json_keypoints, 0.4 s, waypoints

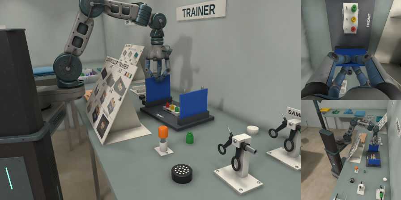R 177 -551 155, 1 2 -100, 31 95 2, 10, tips 0 -14 156, 14 0 157, 0 15 156, -15 0 156. Base. Camera -896 -432 390, 95 -7 -30, -9 -100 -5
{"arm": {"points": [175.4, -553.5, 275.2, 172.5, -565.3, 154.9, 181.9, -536.7, 155.6], "thumb": [0.0, -13.9, 155.6], "index": [13.5, 0.0, 156.9], "middle": [0.0, 15.2, 156.5], "ring": [-14.8, 0.0, 156.5]}, "base": [0.0, 0.0, 0.000]}

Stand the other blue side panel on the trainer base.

{"arm": {"points": [176.3, -553.1, 265.7, 174.1, -560.8, 145.5, 180.4, -541.8, 145.8], "thumb": [0.0, 4.1, 144.6], "index": [-20.5, 1.0, 130.9], "middle": [0.0, -17.6, 132.7], "ring": [18.2, 1.0, 132.5]}, "base": [0.1, 0.0, 0.000]}
